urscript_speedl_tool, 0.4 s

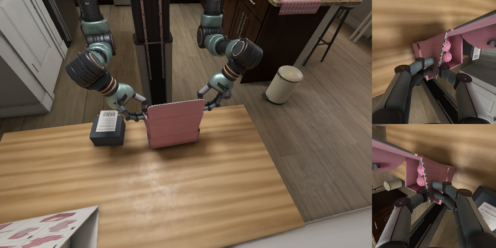R -127 520 414, 48 87 9, -77 47 -43, 0, tips 0 -10 146, 12 5 145, -12 6 146. L 97 519 468, -47 87 -14, -88 -47 3, 0, tips 0 7 146, 12 -7 145, -12 -9 146. Base. Camera 1506, 5 81 59, 100 -6 0

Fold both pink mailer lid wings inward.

speedl(in_tool([-0.009, -0.030, 0.024, 0.02, 0.07, 0.64]), a=5) # right
rq_move(255) # right
set_thumb([0.000, 0.000, 0.000]) # right
set_index([0.000, 0.003, 0.002]) # right
set_middle([0.000, 0.000, 0.000]) # right
speedl(in_tool([-0.008, 0.031, 0.025, -0.01, 0.07, -0.63]), a=5) # left
rq_move(255) # left
set_thumb([0.000, 0.000, 0.000]) # left
set_index([0.000, 0.000, 0.000]) # left
set_middle([0.000, 0.000, 0.000]) # left
set_base([0.000, 0.000, 0.000])
